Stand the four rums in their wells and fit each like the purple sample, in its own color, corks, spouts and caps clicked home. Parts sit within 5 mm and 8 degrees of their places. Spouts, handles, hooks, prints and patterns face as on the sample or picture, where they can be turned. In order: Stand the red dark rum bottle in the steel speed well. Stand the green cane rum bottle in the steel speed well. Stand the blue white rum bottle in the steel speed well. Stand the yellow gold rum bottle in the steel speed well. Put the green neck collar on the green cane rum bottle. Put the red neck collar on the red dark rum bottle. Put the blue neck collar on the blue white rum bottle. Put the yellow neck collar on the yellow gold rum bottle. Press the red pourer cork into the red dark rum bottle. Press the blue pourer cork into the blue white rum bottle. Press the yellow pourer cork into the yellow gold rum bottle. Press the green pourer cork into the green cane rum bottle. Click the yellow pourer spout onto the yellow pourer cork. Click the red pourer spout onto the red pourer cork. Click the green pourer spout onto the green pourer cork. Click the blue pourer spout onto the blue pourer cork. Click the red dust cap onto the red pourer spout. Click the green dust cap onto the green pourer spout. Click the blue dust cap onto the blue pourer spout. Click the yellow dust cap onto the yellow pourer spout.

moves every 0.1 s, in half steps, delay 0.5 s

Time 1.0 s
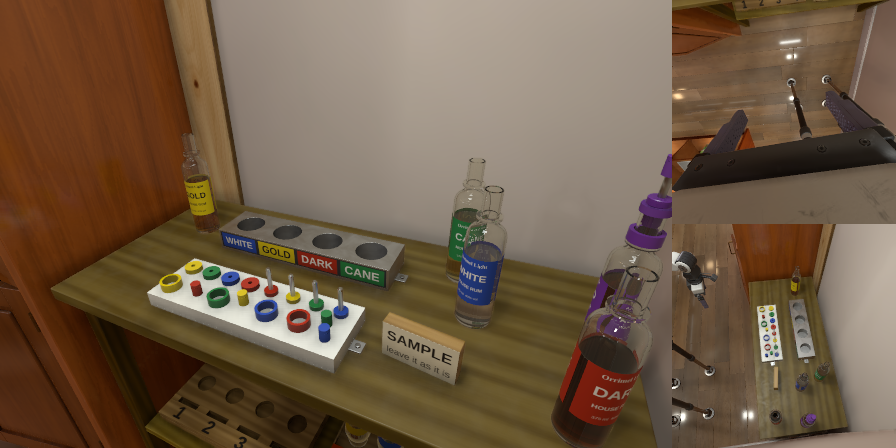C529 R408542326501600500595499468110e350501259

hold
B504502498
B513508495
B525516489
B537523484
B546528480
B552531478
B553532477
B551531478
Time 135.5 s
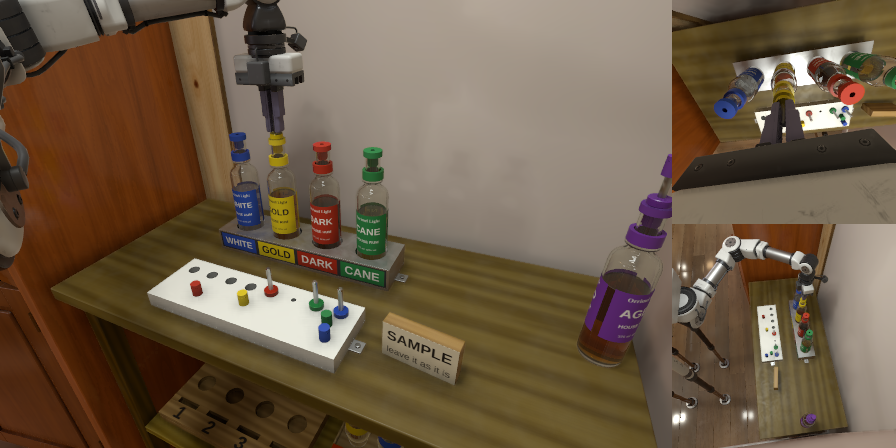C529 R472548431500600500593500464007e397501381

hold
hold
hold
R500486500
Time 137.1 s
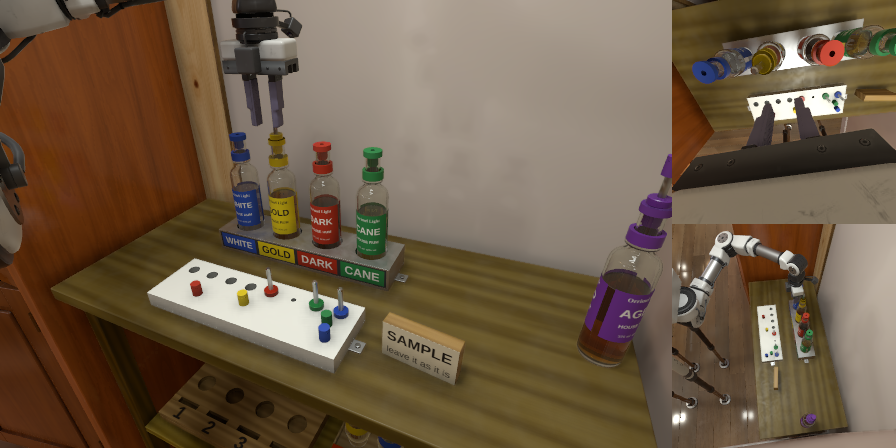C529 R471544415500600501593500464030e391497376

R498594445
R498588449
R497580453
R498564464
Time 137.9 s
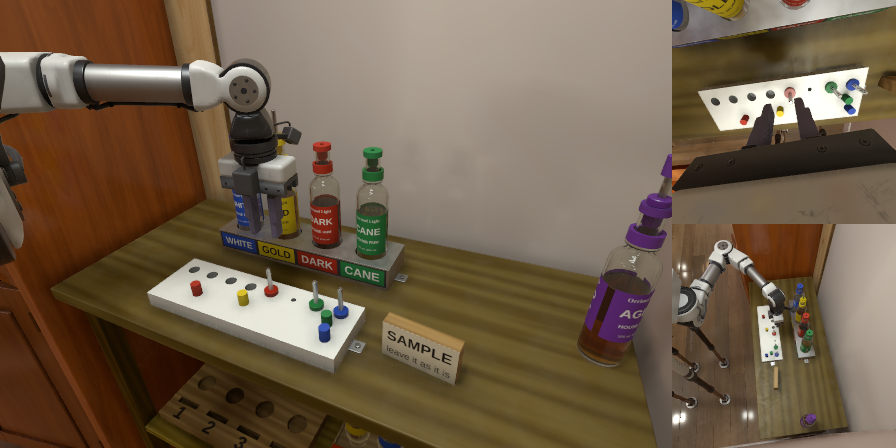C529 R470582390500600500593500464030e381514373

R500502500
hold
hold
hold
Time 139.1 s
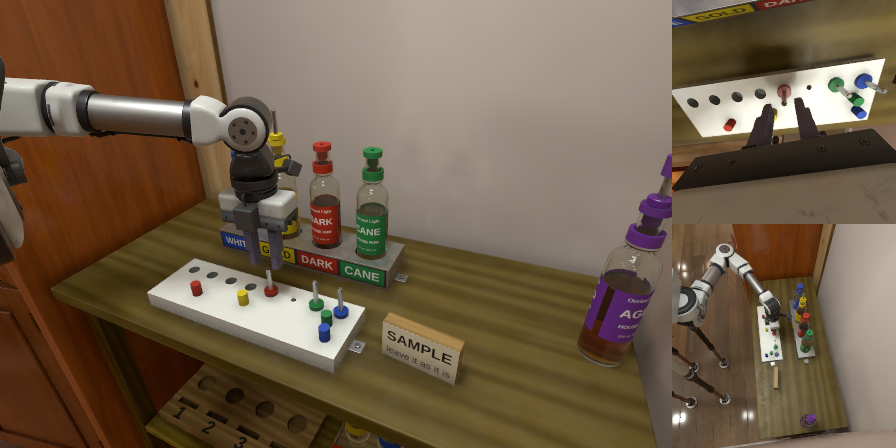C529 R470592385500600500593500464030e380519372

hold
R500498500500500500470
hold
hold
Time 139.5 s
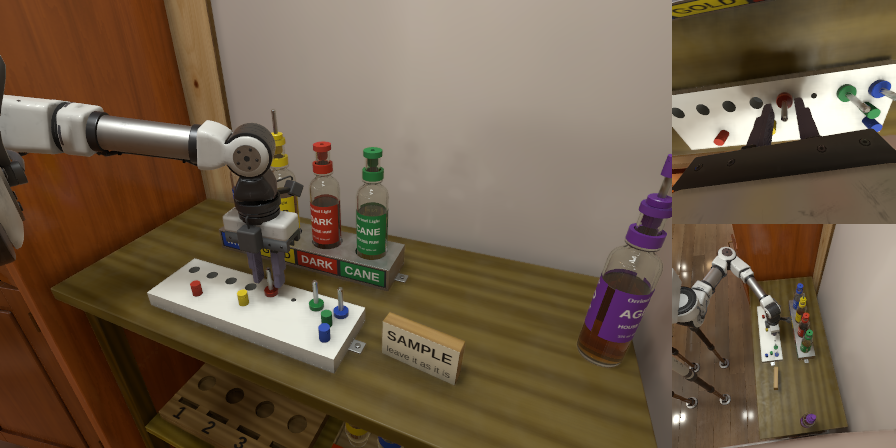C529 R470602385500600500593500464030e381524373

hold
hold
hold
hold
hold
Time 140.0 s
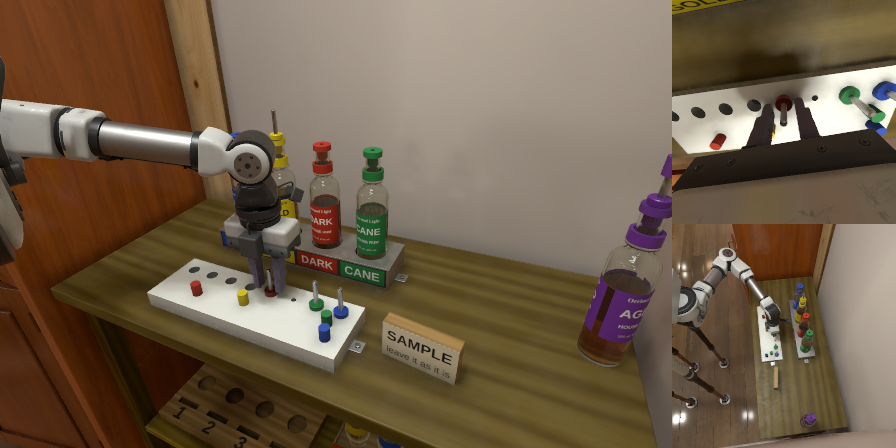C529 R470603385500600500593500464029e381525373

R500486500
R500470500
R500448500
R502430502
R510416515e504464502
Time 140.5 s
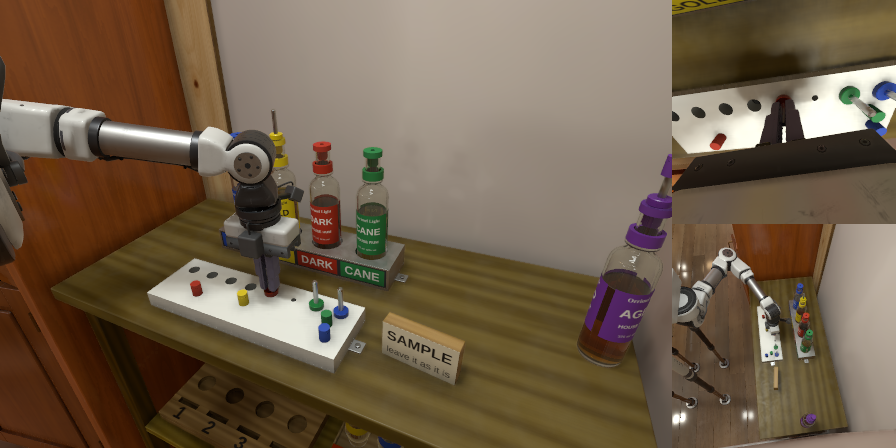C529 R470603385500600500593500464007e381525373

R519410528
R528408537
R531408544
R531410544
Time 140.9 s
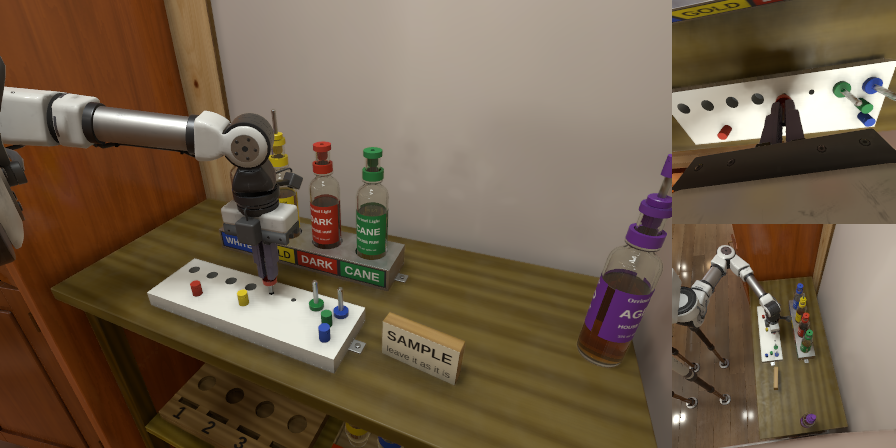C529 R470596385500600500593500464007e381521373

R531410546
R531412546
R533412548
R533414548
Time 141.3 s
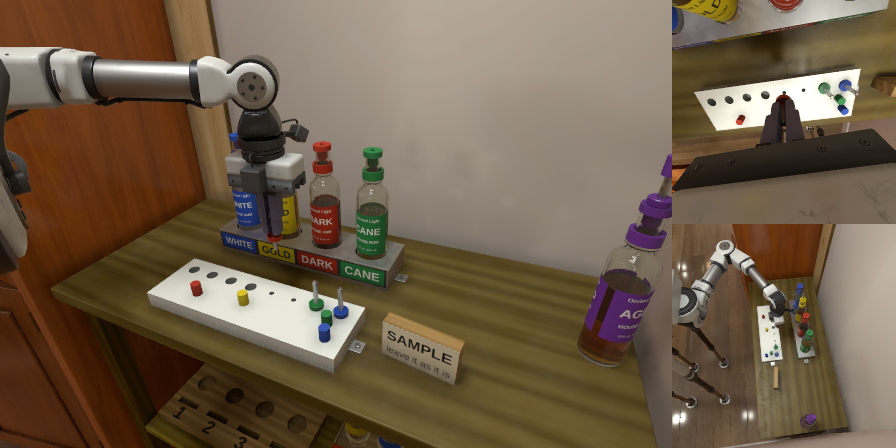C529 R474577391500600500593500464007e384513374

R535418550
R538432555
R540450557
R535474550
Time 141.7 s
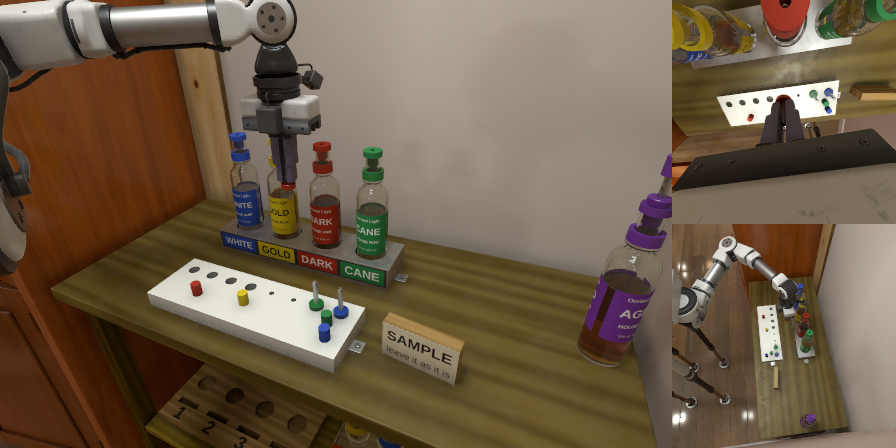C529 R480558401500600500593500464007e391504378

R528490541
R517500526
R510502515
hold
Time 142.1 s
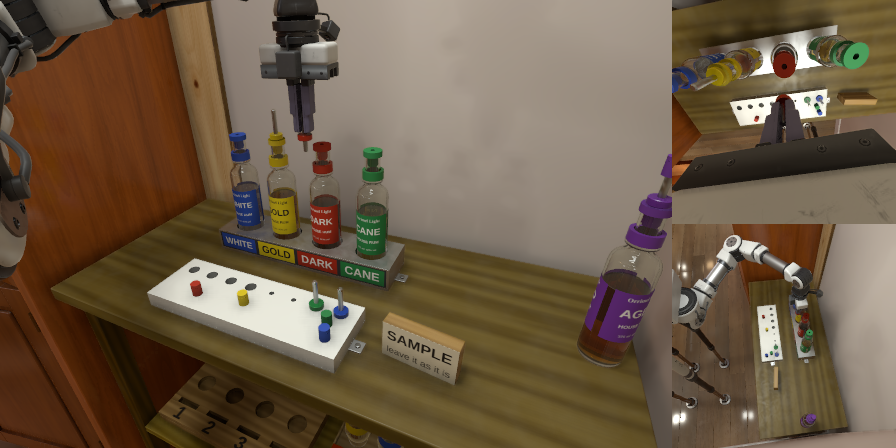C529 R488542412500600499593500464007e402497381

hold
hold
hold
hold
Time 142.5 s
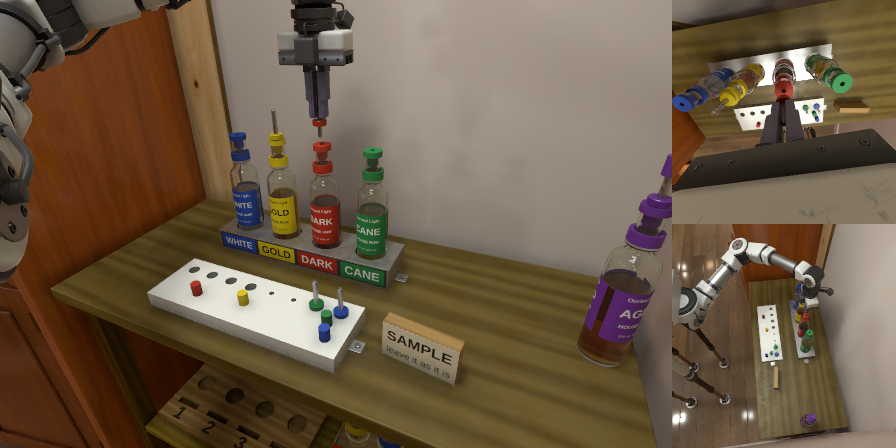C529 R493540420500600500593500464007e411495384

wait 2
R500506500
R500514500
R498518500
R500520500
R500524500
R500526500
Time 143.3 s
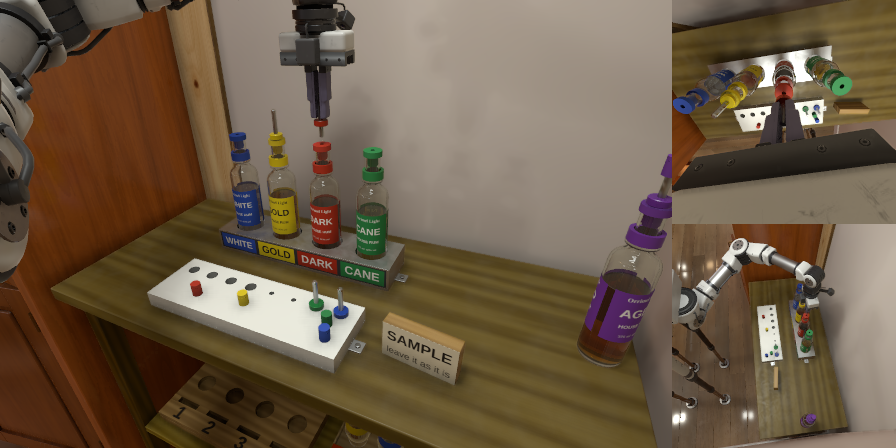C529 R494540420500600500593500464007e411496384

R500530500
R500532500
R500532500
R500536500
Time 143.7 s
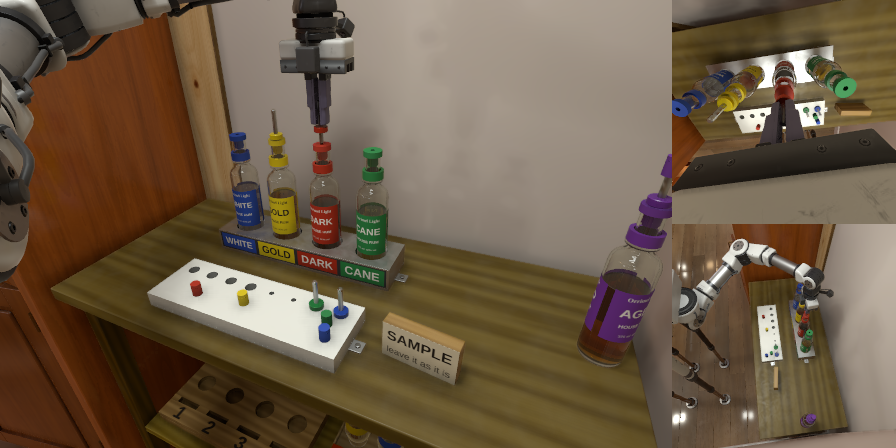C529 R493543420500600500593500464007e411497385

R500538502
hold
R500524502
R500510502
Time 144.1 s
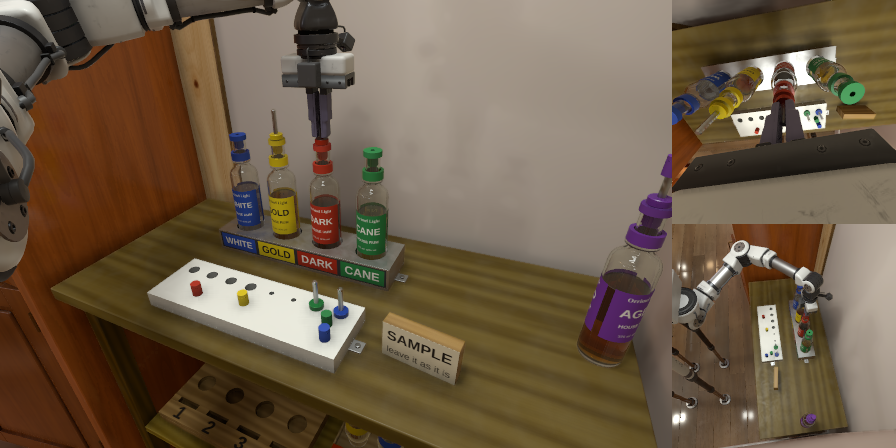C529 R494548420500600500593500464007e410500385

R500502502
R500496500
R500494500500500500500
R500492500
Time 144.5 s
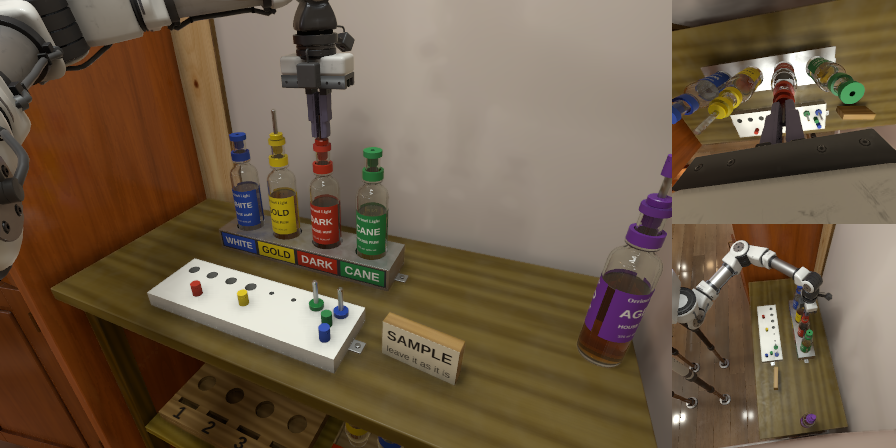C529 R494548420500600501593500464007e410500385

hold
hold
hold
hold
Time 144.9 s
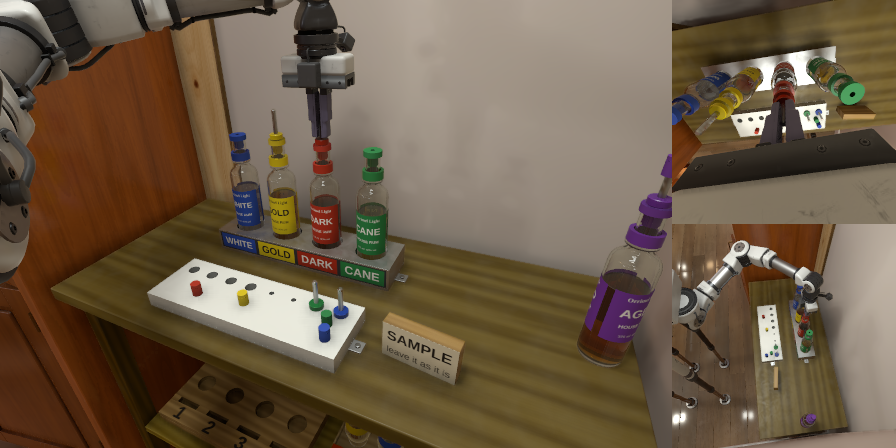C529 R494548420500600500593500464007e410500385

R500500500
R500502500500500500523
R500502498
hold
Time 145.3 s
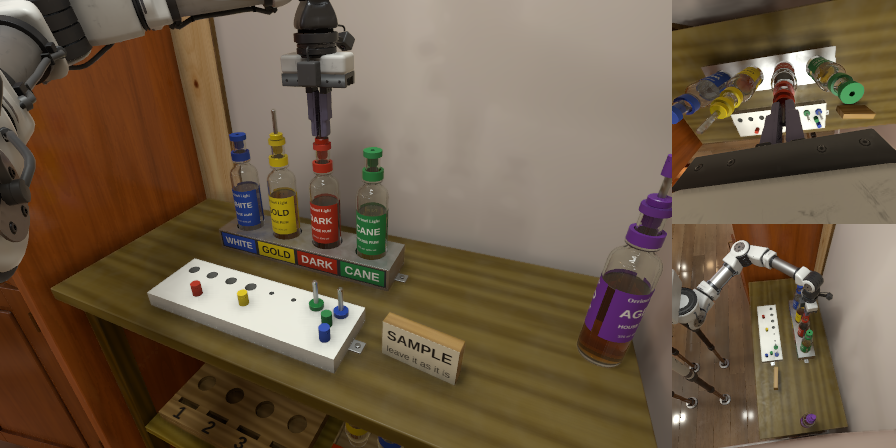C529 R494548420500600500593500464007e410499385

hold
hold
hold
hold
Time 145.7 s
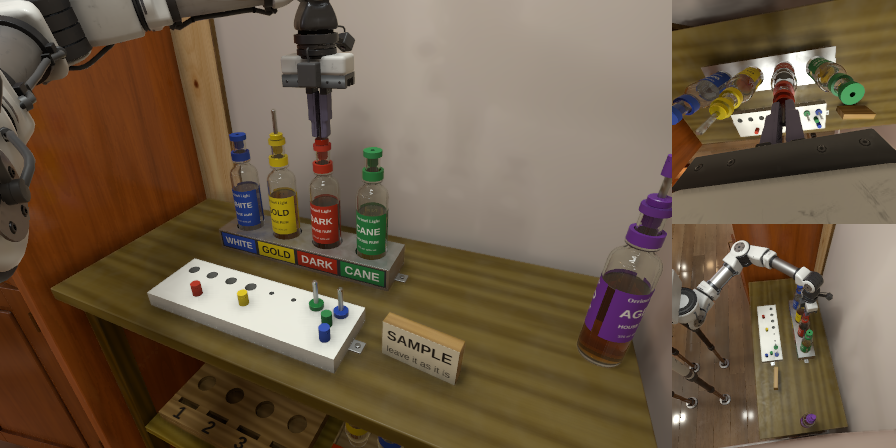C529 R494548420500600500593500464007e410500385

hold
R500486500
R500470500
R499448494
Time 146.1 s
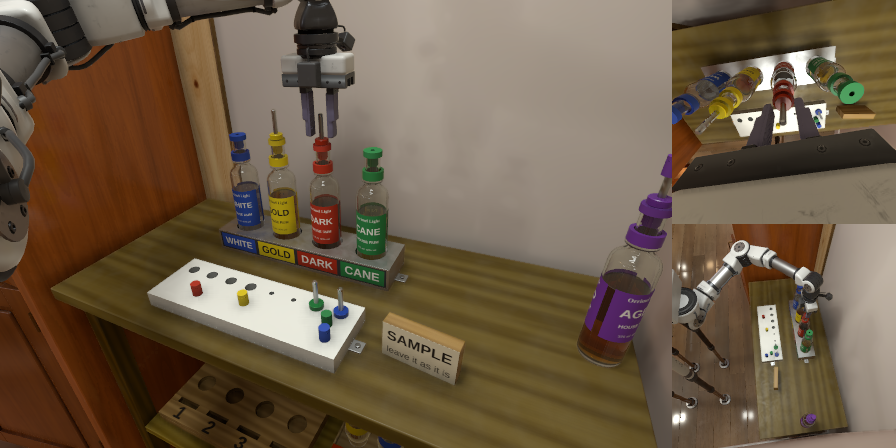C529 R494548420500600500593500464030e410500385

R498440480
R494466449
R493506421
R491546415
R493572421
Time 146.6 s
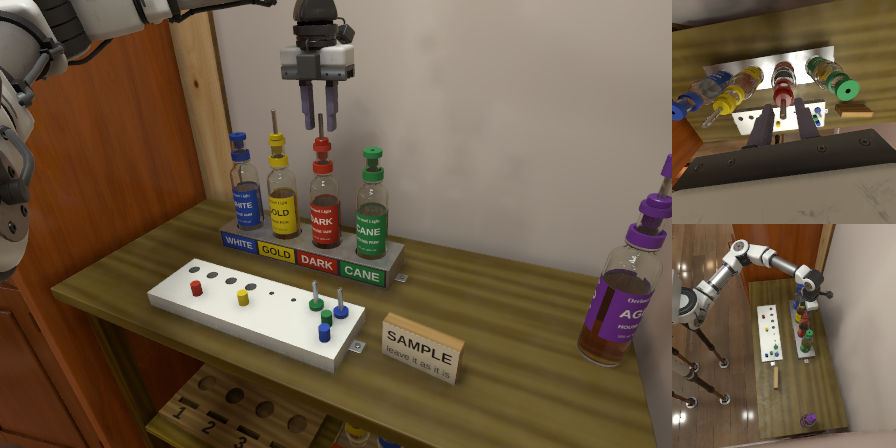C529 R494544420500600500593500464030e410498385

R494588431
R495592439
R496594443
R496594445
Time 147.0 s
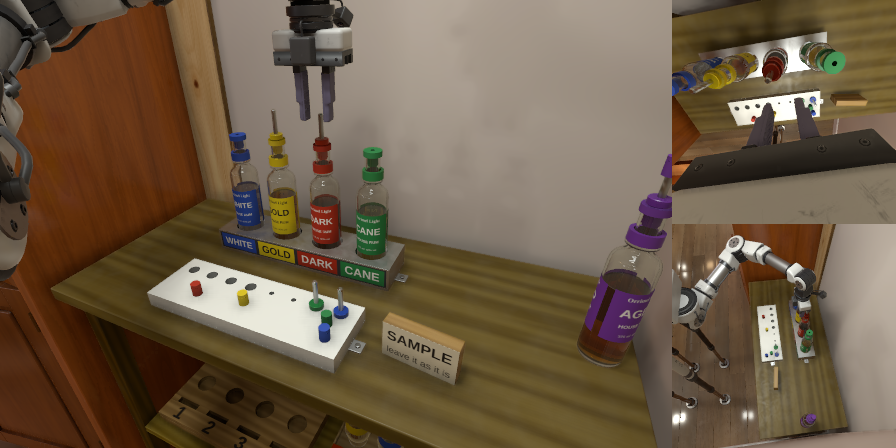C529 R492540408500600500593500464030e407494382

R496596447
R496594447
R495590451
R497580457
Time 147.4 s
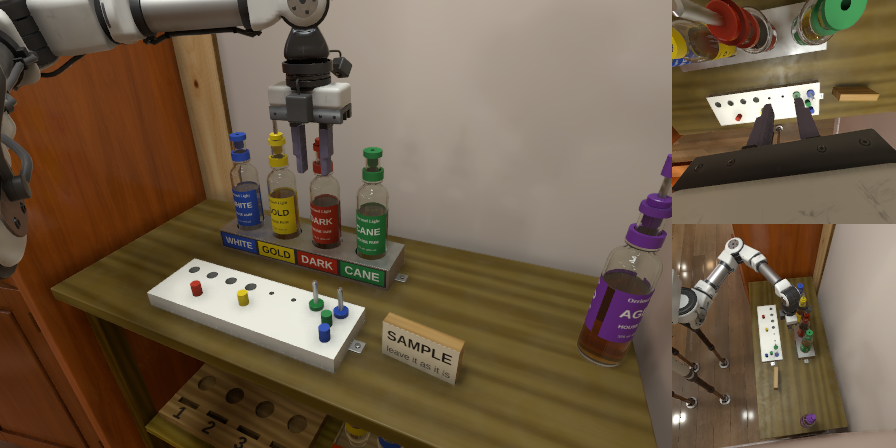C529 R491558394500600500593500464030e401501382

R498564468
R498548478
R499532488
R501516494
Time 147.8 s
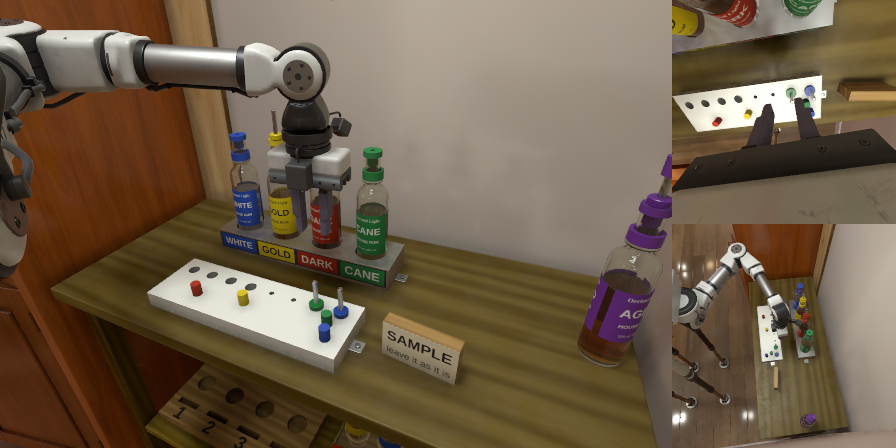C529 R490578382500600500593500464030e399509383

R500506498
hold
hold
hold
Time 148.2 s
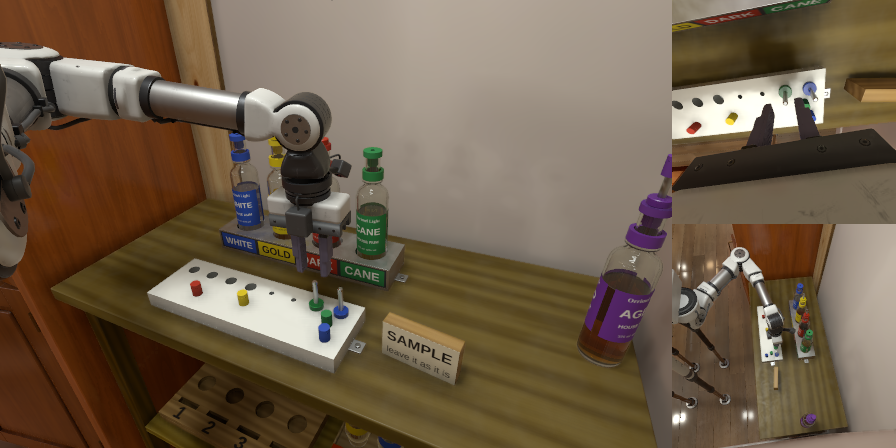C529 R490590376500600500593500464030e400516384

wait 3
R498524500
R498548500
R500556498
R500548498
R500530498
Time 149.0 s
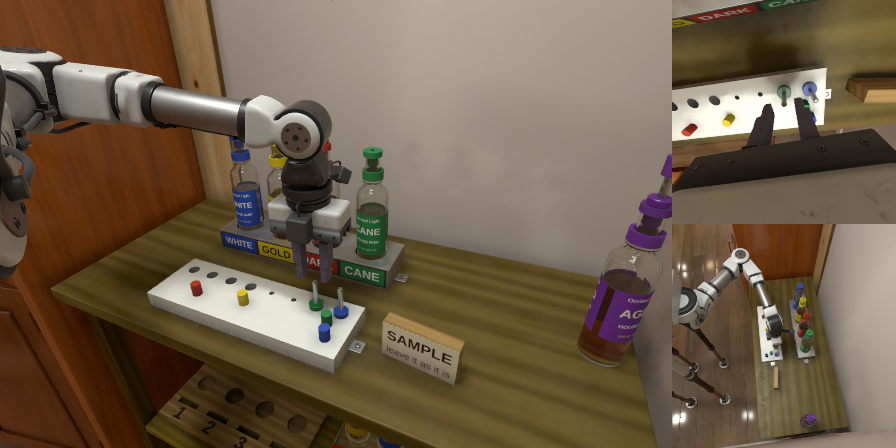C529 R490592375500600500593500464030e400517384

R500510500
hold
R500498502500500500470
R500500500
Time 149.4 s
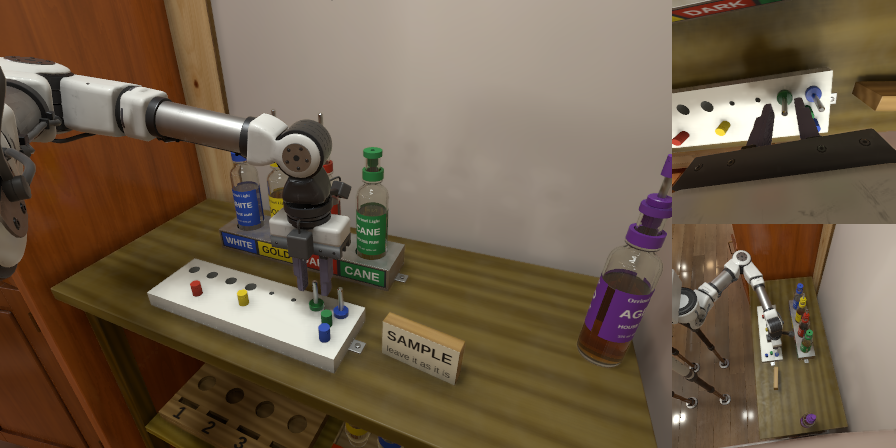C529 R490599375500600500593500464030e401521385

hold
hold
hold
hold
hold
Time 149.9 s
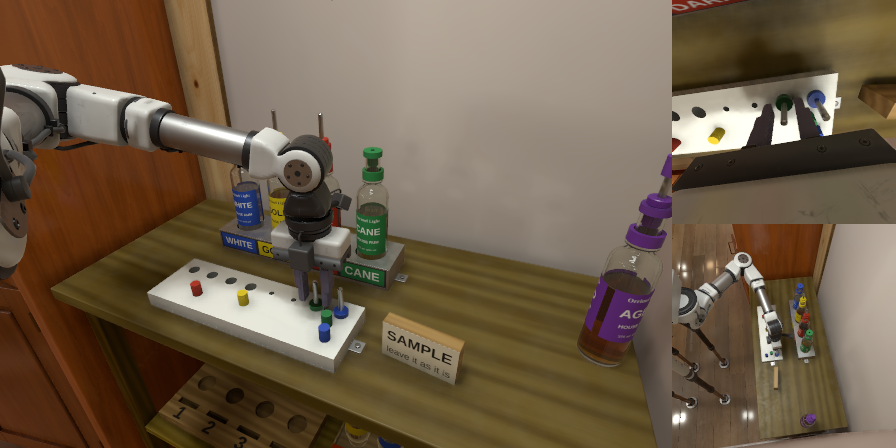C529 R489603375500600500593500464030e401523385

hold
R500486500
R500468500
R500448500
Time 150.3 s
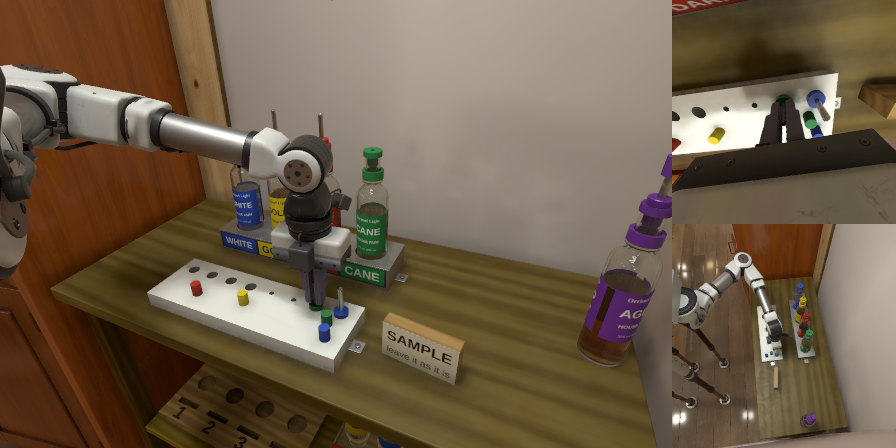C529 R489603375500600500593500464007e401523385

R502432502
R511416513
R521410527
R530408538
R534410542
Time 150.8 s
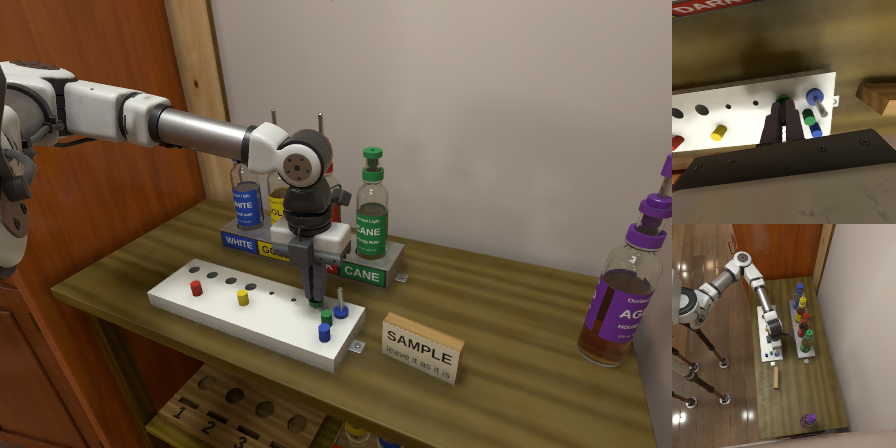C529 R489600375500600500593500464007e401521385

R533410544
R533412544
R533412546
R535412544
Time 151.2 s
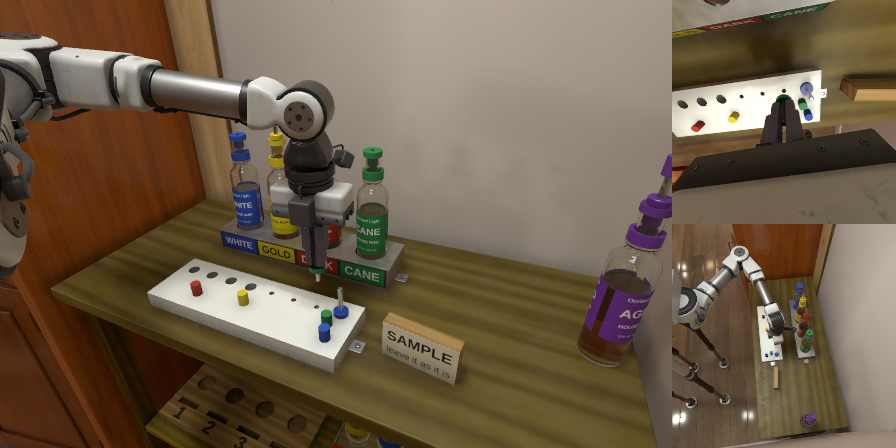C529 R492584378500600500593500464007e402512384

R535414546
R537418548
R540432555
R540450557
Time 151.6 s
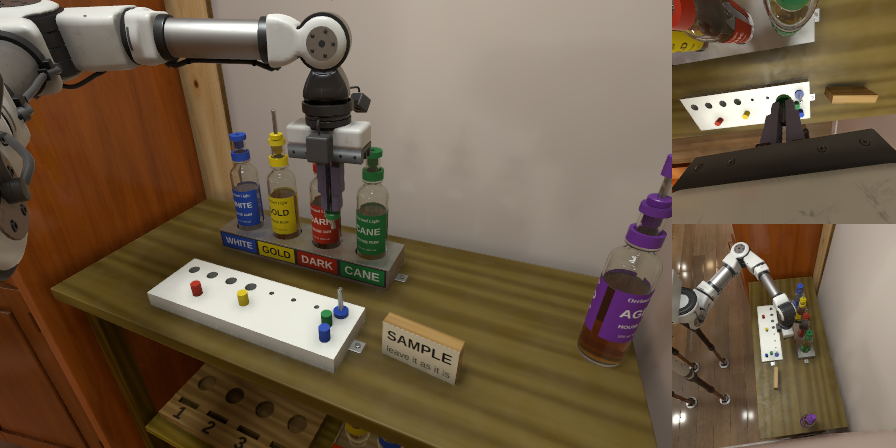C529 R499565387500600500593500464007e408503385

R537472550
R530490540
R519500524
R509502513
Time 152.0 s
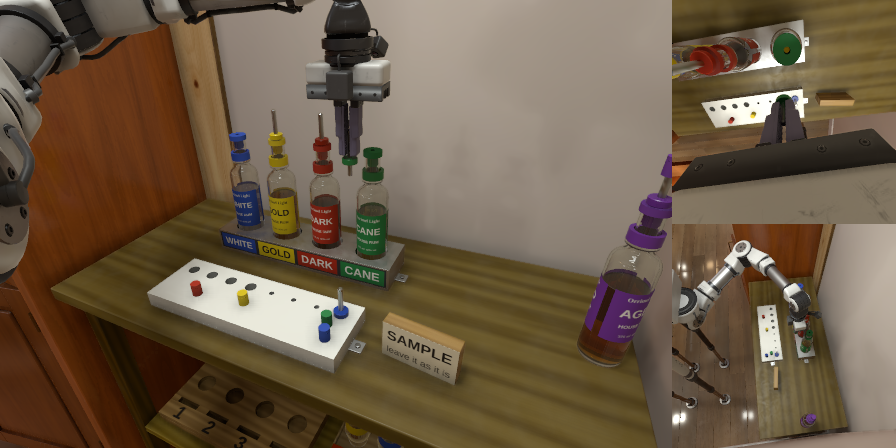C529 R506547397500600499593500464007e416496386

R503502506
hold
hold
hold
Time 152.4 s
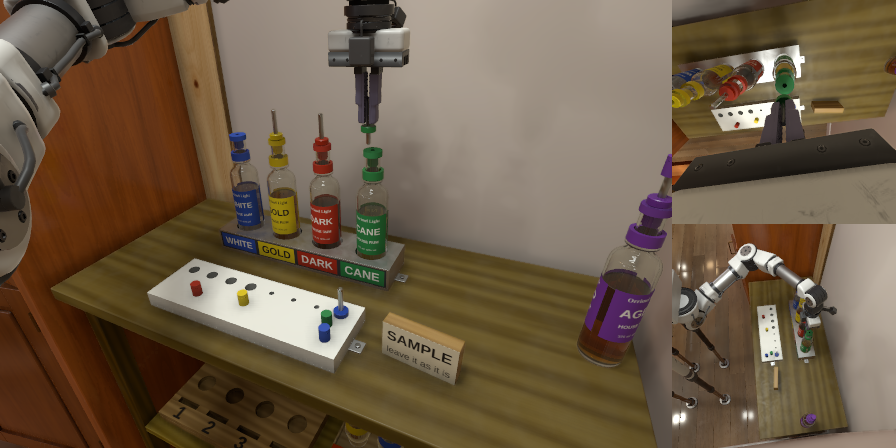C529 R514540407500600499593500464007e426494387

hold
hold
hold
R500506498
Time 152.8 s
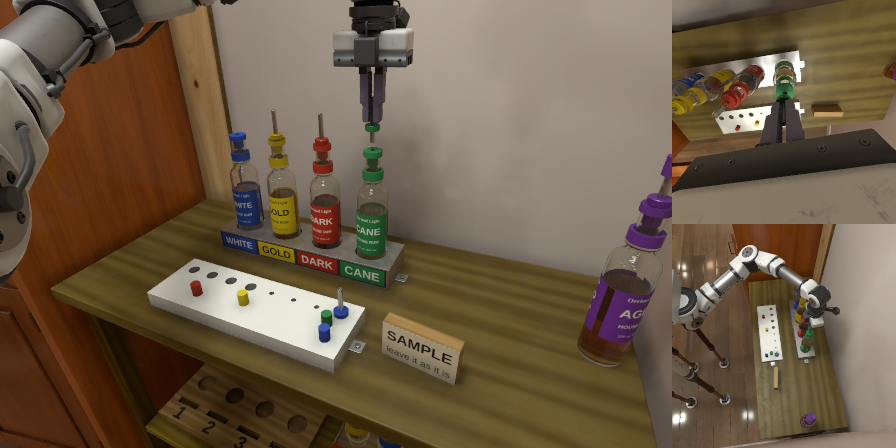C529 R515540409500600500593500464007e428494387

R502514498
R502518500
R500520500
R500524500
R500526500
R500530500
R500530500
R500530500
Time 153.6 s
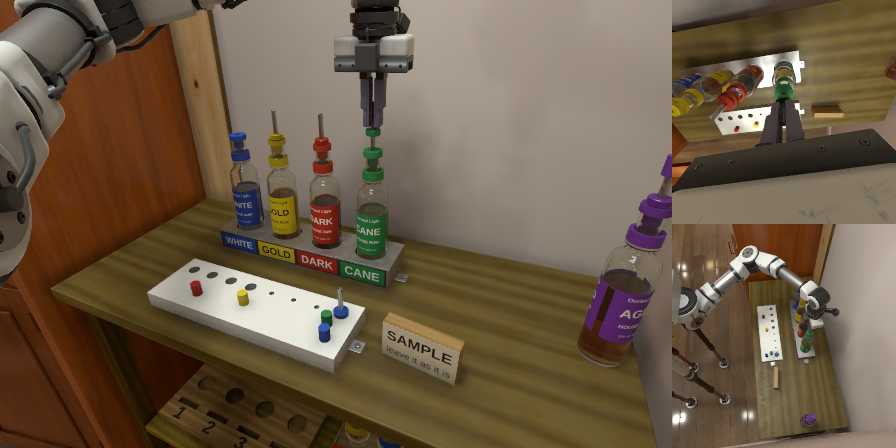C529 R515542409500600500593500464007e428495387

R500536502500500500500
R500540502
R500538502
R500524502
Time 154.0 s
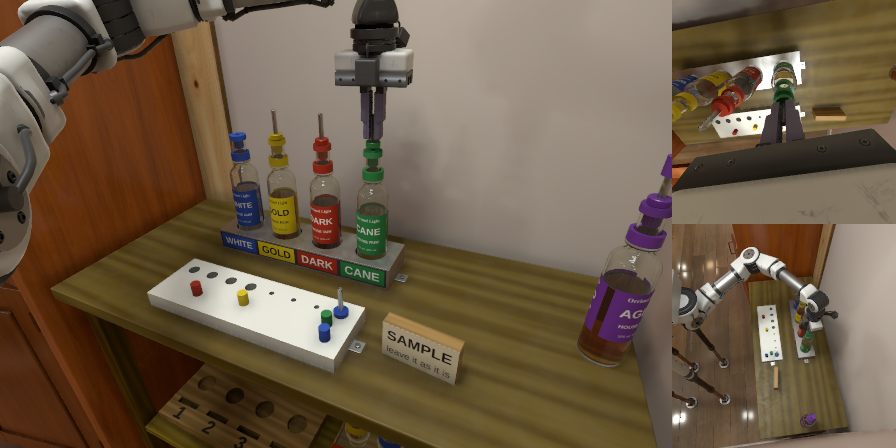C529 R515548409500600500593500464007e427498388

R500510502
R500502502
R500496500
R500494500
